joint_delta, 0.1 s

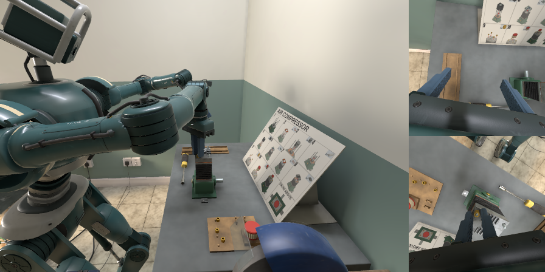R joints 99 8 -91 85 -81 91 -143, 440 37 177, 0 0 -100, -65 76 0, 17. L joints 91 72 -78 116 -101 76 34, 490 309 212, 49 -9 -87, -18 -98 0, 98. Torso joints 391. Base. Camera 432 -598 497, 4 92 -38, 100 -5 -1

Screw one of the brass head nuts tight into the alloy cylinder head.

R497499503499498504437490
